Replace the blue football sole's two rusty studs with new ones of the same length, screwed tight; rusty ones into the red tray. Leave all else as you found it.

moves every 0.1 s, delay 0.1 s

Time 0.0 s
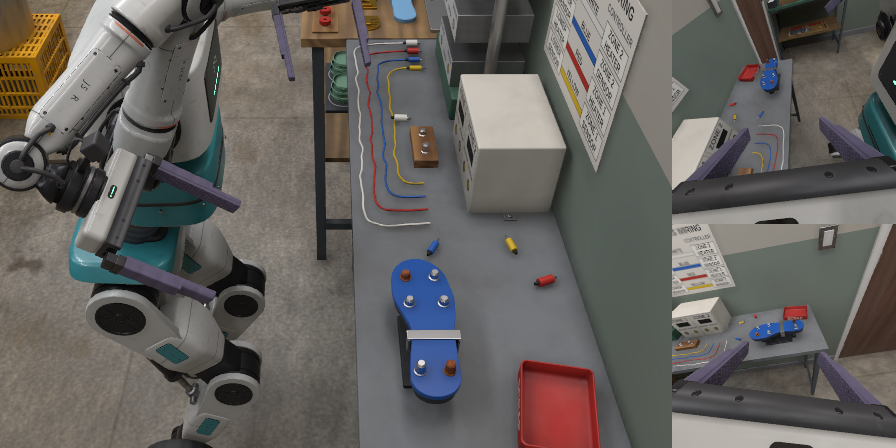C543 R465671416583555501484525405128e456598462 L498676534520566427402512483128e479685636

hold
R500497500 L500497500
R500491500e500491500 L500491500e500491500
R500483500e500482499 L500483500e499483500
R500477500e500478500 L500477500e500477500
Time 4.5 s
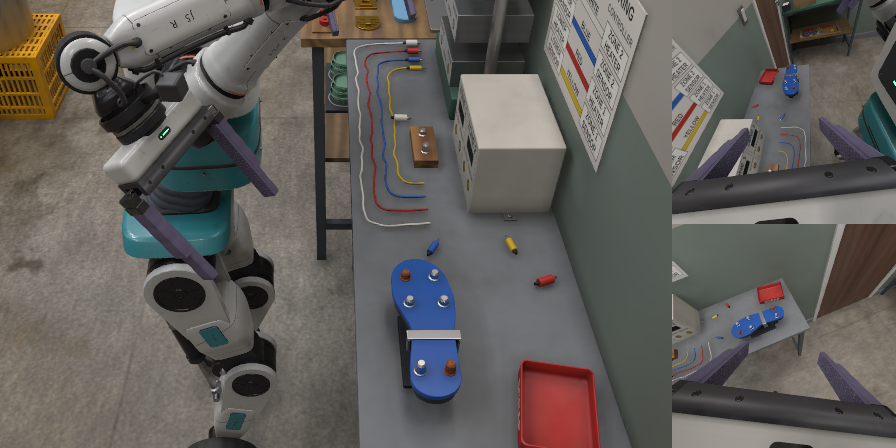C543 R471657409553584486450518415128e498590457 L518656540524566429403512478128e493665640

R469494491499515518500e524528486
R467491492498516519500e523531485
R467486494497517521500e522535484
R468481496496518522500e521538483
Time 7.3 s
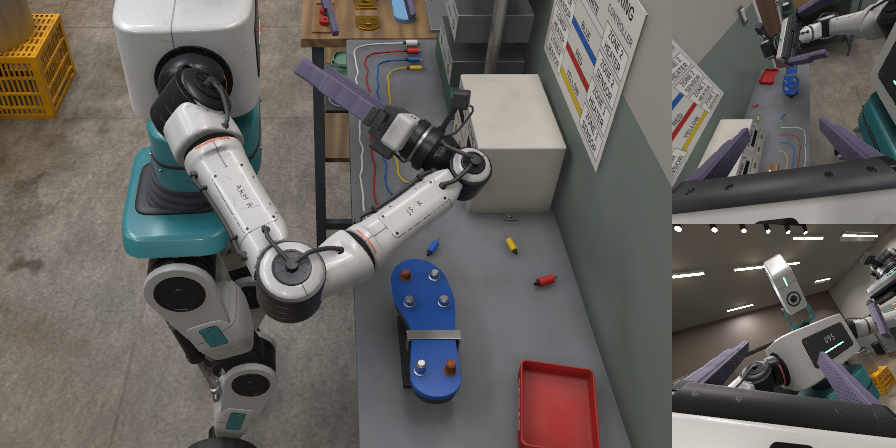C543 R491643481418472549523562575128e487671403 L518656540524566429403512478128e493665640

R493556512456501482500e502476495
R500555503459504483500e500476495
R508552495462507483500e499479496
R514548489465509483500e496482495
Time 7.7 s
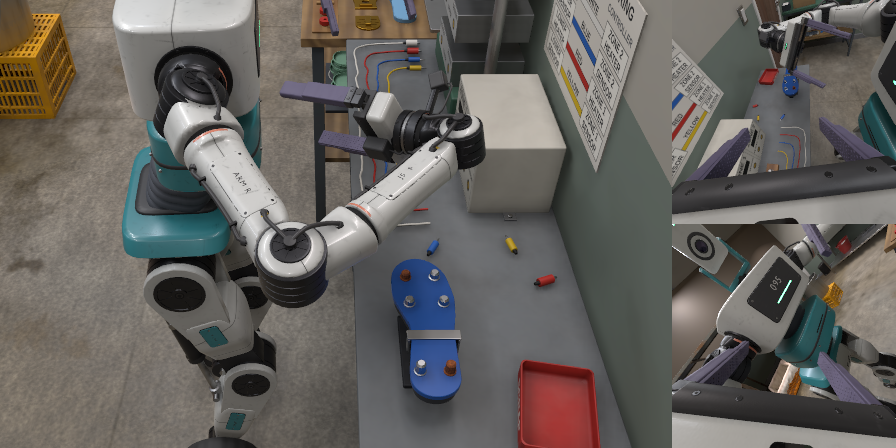C543 R489667484418526552543587523128e488661401 L518655540524566429403512478128e493665640

R519543485467511483500e496483496
R523538481469512483500e494484495
R527532478472513483500e496485497
R529527476475513484500e495487496
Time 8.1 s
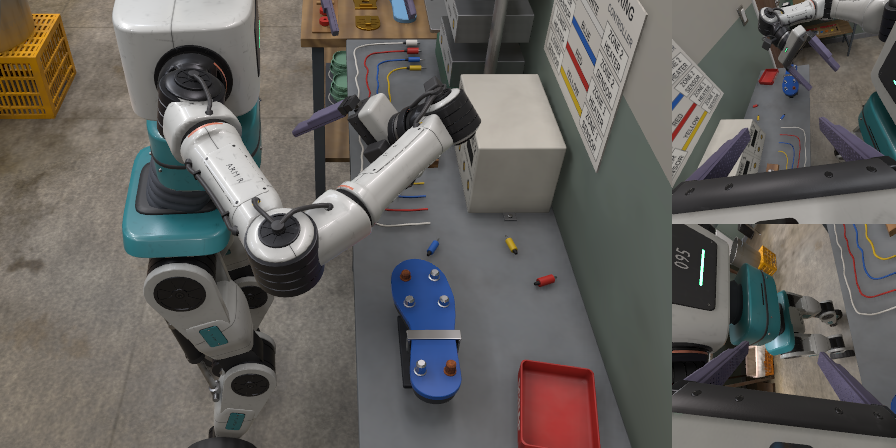C543 R498685477438567541562573473128e486654399 L518655540524566429403512478128e493664640

R530522476478513484500e495489497
R529517475480513485500e494490498
R528512475482513486500e494489498
R527508476485513486500e493491497
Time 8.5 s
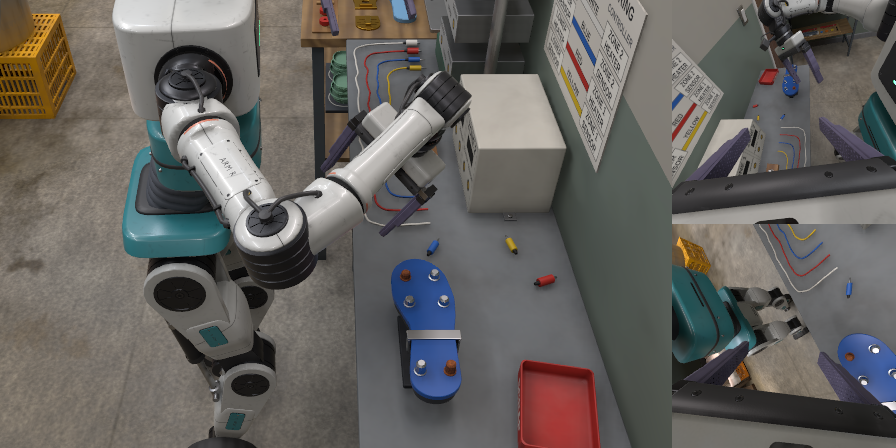C543 R510694466463589525567544440128e484649397 L518655540524566429403512478128e493664640

R526504478487512487500e494495497
R523502479488511488500e495494498
R520501481490510489500e495495498
R518499483492508490500e495497498
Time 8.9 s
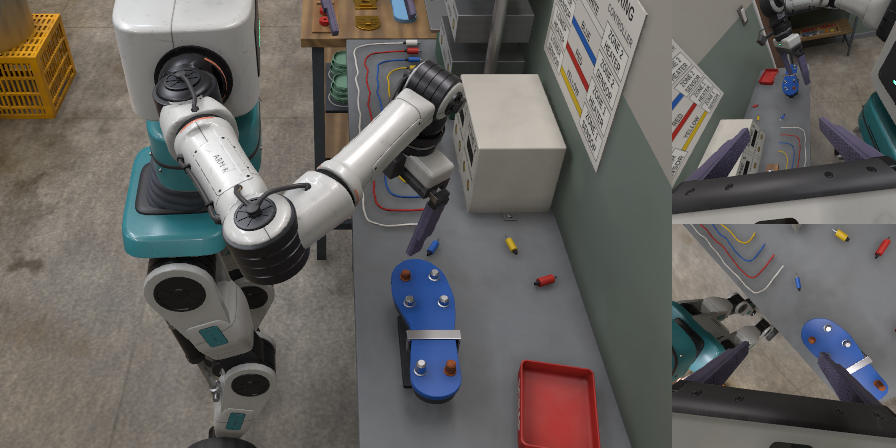C543 R521696457484598511560519422128e481646396 L518655540524566429403511478128e493664640

R516498485493507491500e496495499
R513498488494506493500
R510498490496505495500
R507498493497504496500
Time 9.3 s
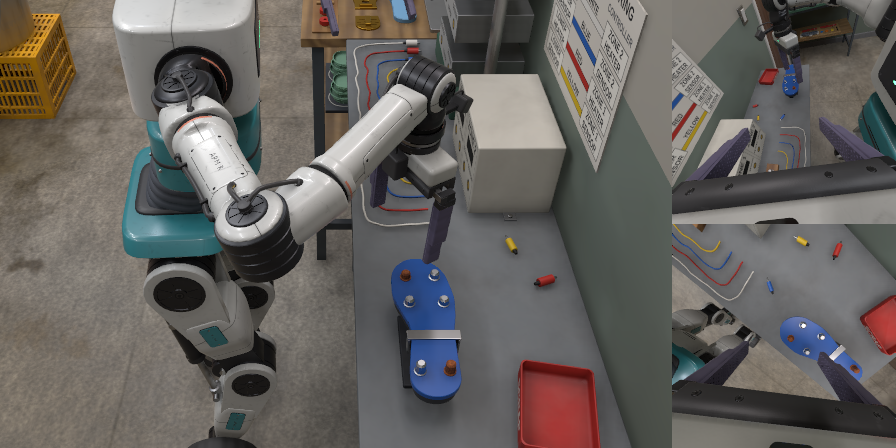C543 R528695451496600503553504415128e480644396 L518655540524566429403512478128e493665640

R505498495498502497500
hold
hold
hold
R500504500500503500477 L498499506
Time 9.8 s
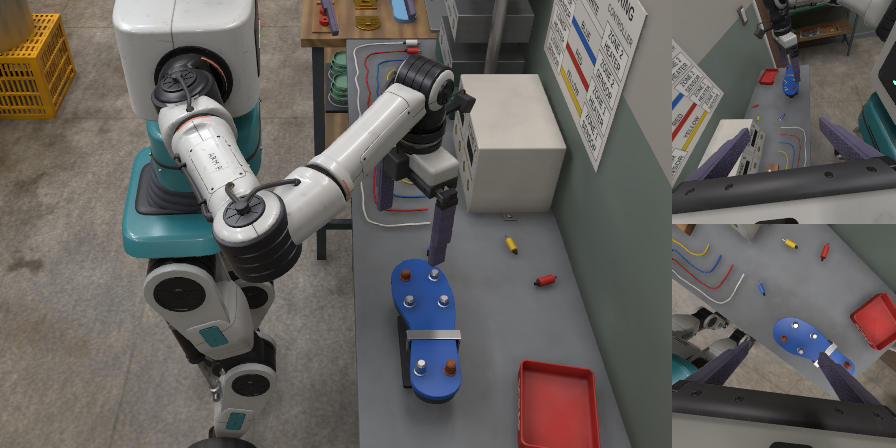C543 R529695449500600500551500414128e479644395 L518655540524566429403512478128e493665640

R500509500500506500460 L496498514
R499516501500510500460 L492497526
R499521501499514500460 L488495537
R500523500499514500460 L486494543
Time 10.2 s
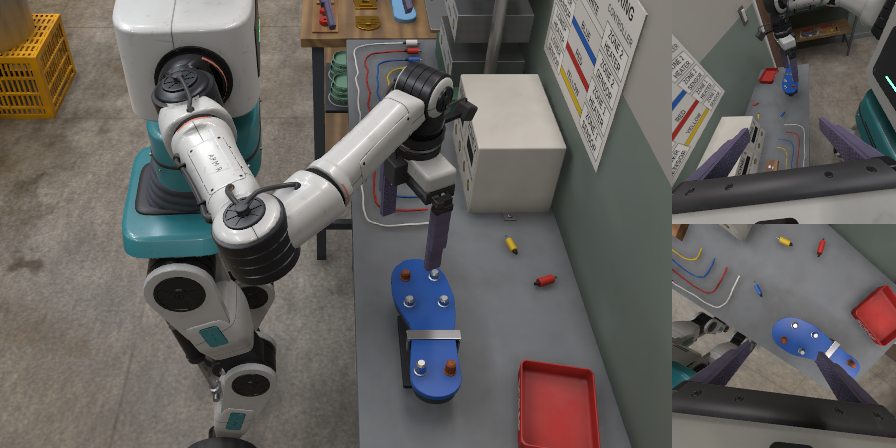C543 R529699449500600500543500410111e478645395 L516655546524566428403512478128e488665645

R500522500500511499460 L486494545
R500516500500507499460 L487494544
R500509500500503500460 L488494540
R500504500500501500460 L491496529
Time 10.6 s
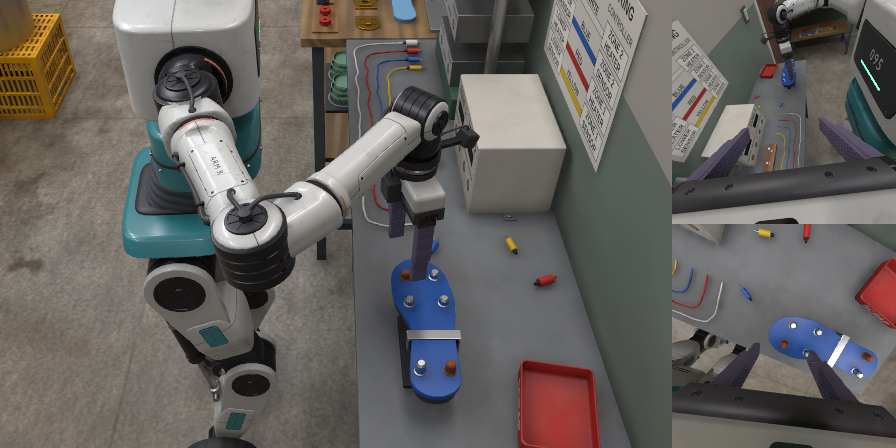C543 R529708449500600499527499404084e478647395 L510652565525565428403512478128e471666656

R500502500500500500472 L495498518
L498499508
hold
hold
